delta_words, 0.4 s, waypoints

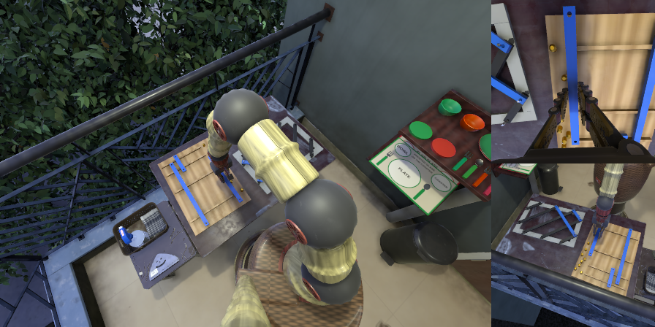R -105 989 392, 0 100 0, -82 0 -57, 20. Base. Camera 1681, 0 90 43, 100 0 0

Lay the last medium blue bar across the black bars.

R right 113 up 20 away 86 ccw 15 close 7 B500500500
